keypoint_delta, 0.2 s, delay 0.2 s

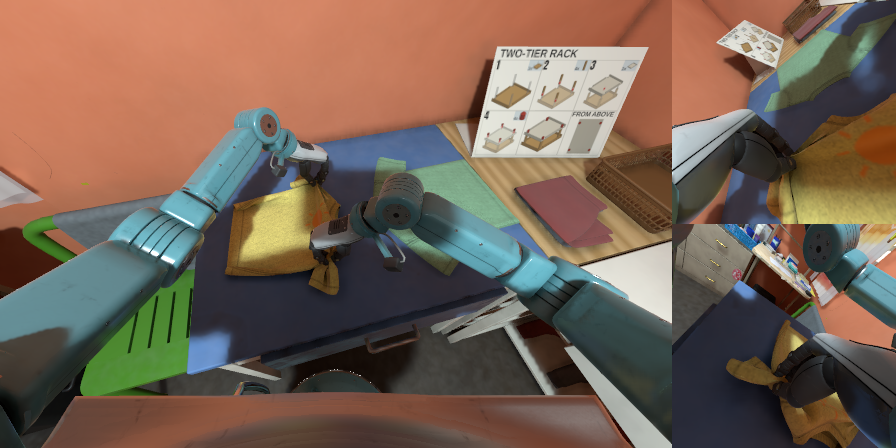R -13 477 243, -3 100 1, -99 -3 12, 0, tips 14 41 123, 23 55 125, 4 56 125. L -56 477 476, 1 100 0, -86 1 -51, 0, tips 15 -41 123, 20 -56 125, 3 -54 124. Base. Head 0 55. Camera 1315, 0 82 57, 100 0 0

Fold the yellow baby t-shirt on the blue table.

R507453485505500511505501508t505529485i497479490m500489495 L506454476489498519490498518t504469484i500523489m501509496 E500500
